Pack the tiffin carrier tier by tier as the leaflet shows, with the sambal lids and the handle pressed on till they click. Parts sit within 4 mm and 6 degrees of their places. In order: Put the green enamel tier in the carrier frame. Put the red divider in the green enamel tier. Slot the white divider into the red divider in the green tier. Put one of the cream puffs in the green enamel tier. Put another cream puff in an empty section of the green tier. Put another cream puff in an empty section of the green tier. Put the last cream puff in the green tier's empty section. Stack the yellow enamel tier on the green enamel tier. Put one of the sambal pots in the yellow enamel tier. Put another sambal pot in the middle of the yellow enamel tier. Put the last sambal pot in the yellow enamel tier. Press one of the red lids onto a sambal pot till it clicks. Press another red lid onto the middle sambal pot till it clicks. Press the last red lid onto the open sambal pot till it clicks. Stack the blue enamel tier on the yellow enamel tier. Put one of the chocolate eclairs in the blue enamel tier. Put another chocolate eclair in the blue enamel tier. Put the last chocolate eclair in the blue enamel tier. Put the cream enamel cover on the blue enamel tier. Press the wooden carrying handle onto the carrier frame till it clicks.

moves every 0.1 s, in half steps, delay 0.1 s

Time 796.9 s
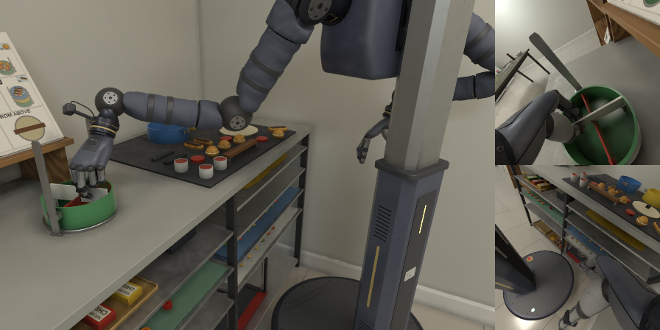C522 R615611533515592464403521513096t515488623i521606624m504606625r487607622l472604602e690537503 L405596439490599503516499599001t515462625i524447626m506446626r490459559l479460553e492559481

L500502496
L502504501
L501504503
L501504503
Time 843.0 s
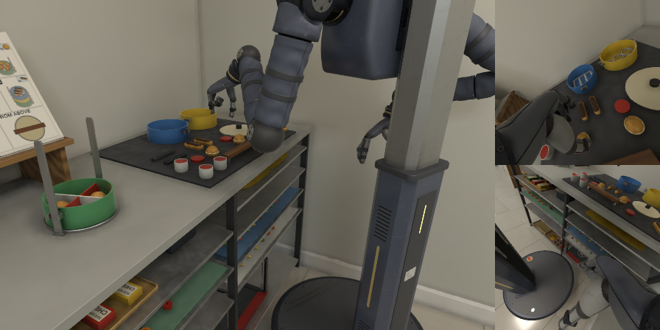C522 R615611533515592464403521513096t515488623i521606624m504606625r487607622l472604602e690537503 L480575552499600509591505459037t515489624i515417626m506456574r490460566l478461559e511569467

L556530579506488499500e516496563
L543544559504492498500e530502538
L528556537504496498500e511500512
L512550515503498499500e486496496
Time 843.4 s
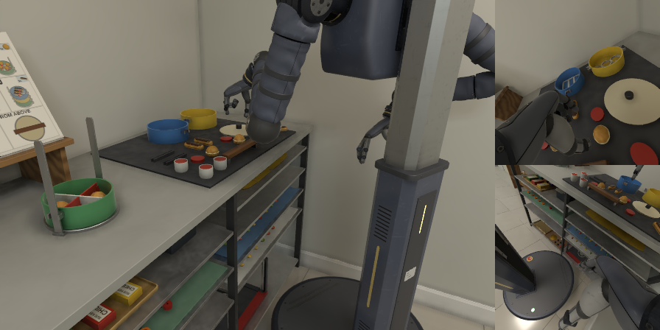C522 R615611533515592464403521513096t515488623i521606624m504606625r487607622l472604602e690537503 L492583569499599512594505468037t515489624i515417626m506456574r490460566l478461559e512567480

L501536503e472494492
L498518499e480496494
L500506500
hold
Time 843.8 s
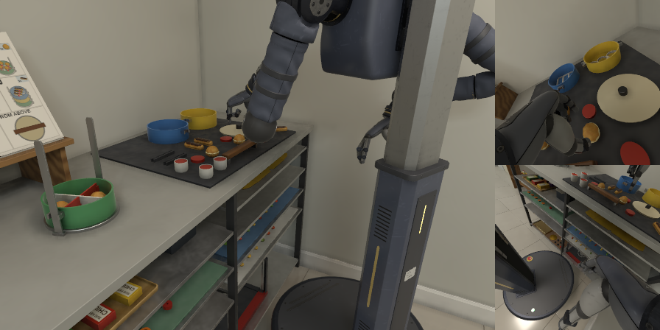C522 R614611533515592464403521513096t515488623i521606624m504606625r487607622l472604602e690537503 L493590570499599513595505468037t515489624i515417626m506456574r490460566l478461559e508567478

hold
hold
hold
L500516500e488496497
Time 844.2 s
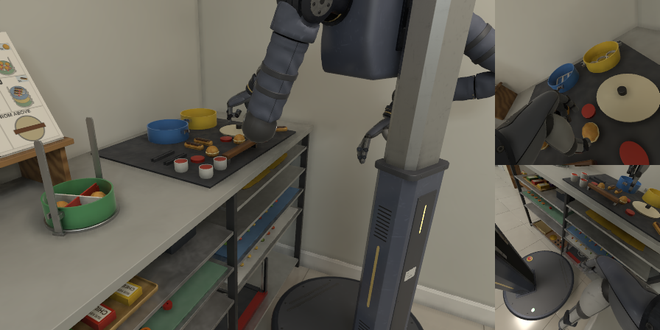C522 R615611533515592464403521513096t515488623i521606624m504606625r487607622l472604602e690537503 L493590570499599514595505468037t515489624i515417626m506456574r490460566l478461559e508567478

L502536501e477494495
L500552500e487496491
L500558500e501502491
L500548500e507504493
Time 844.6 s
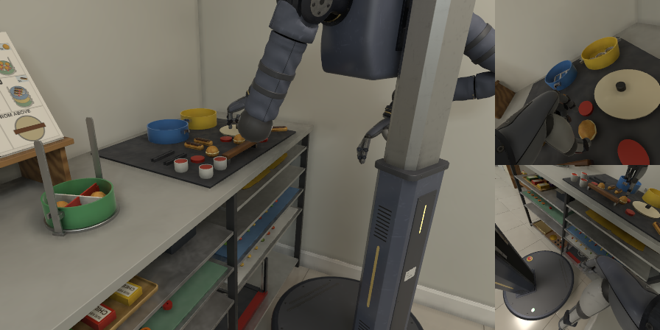C522 R615611533515592464403521513096t515488623i521606624m504606625r487607622l472604602e690537503 L493598571499599513595505468037t515489624i515417626m506456574r490460566l478461559e506566477

L500534500e505502496
L500516500
hold
hold
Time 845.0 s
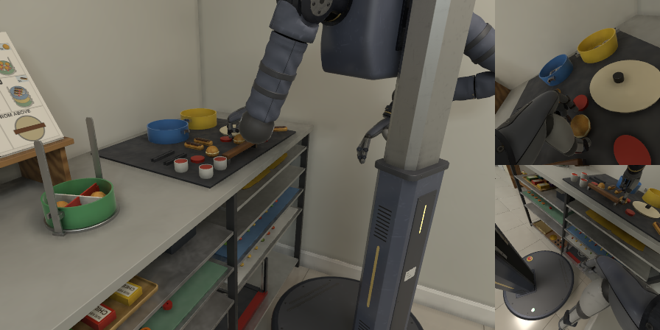C522 R615611533515592464403521513096t515488623i521606624m504606625r487607622l472604602e690537503 L493605571499599513595505468037t515489624i515417626m506456574r490460566l478461559e506566476

Lt500496500i500504500
L500500500t500495500
Li500505500
Lt500496500i500505500
Lt500496500i500506500
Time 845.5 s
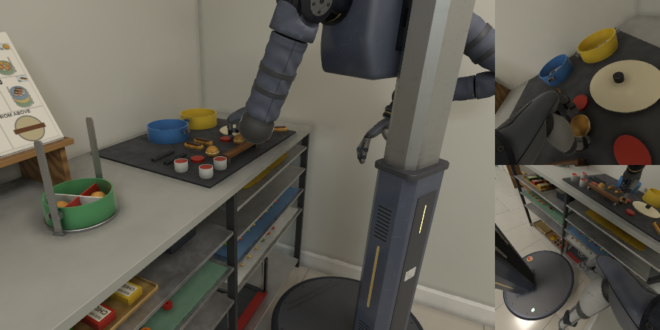C522 R615611533515592464403521513096t515488623i521606624m504606625r487607622l472604602e690537503 L493605571499599513595505468031t515485624i515422626m506456574r490460566l478461559e506566476

Lt500496500i500506500
Lt500496500i500506500
Lt500496500i500504500
Li500505499r500500499
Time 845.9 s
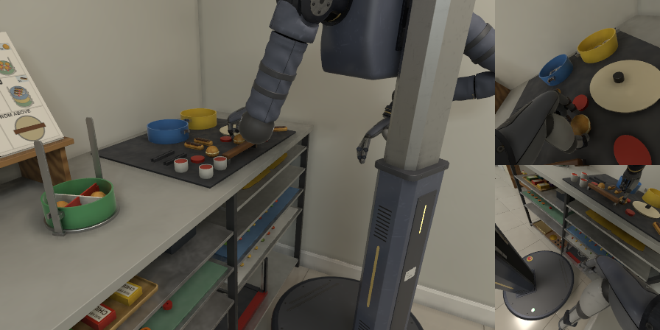C522 R615611533515592464403521513096t515488623i521606624m504606625r487607622l472604602e690537503 L493605571499599514595505468024t515481625i515428626m506456574r490460566l478461559e506566476

Lt501494499i501507498m500500497r500500497l501499498
L500498500
L500490500t501492499i501508499m500500497r500500497l501500497
L500476500t500492499i500507499m500500497r500500497l500500498
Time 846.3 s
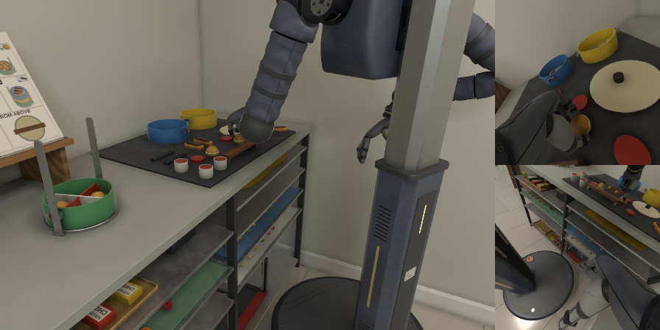C522 R615611533515592464403521513096t515488623i521606624m504606625r487607622l472604602e690537503 L493604571499599513595505468024t515481625i515429625m506456571r490460563l479461557e506566476

L500464500m500500497r500500497l500500498
L500456500498498499500
L500454500m500500497r500499498l500499498
L500458500500500500500
